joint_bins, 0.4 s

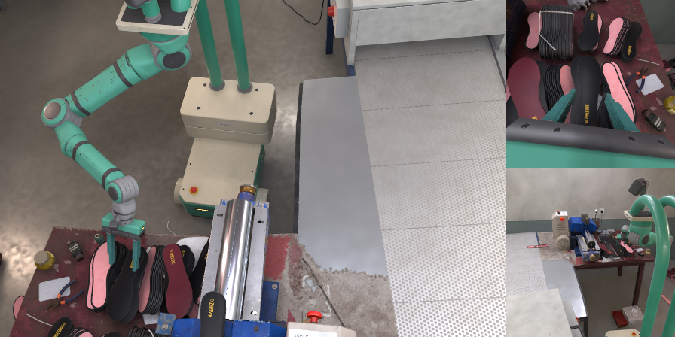R joints 62 73 -95 118 -139 78 65, 692 -64 899, 57 -6 -82, -11 -99 0, 72. Camera 1235 614 2582, -49 -17 -86, -18 98 -8

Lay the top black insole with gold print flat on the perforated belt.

121 121 123 108 121 116 123 144
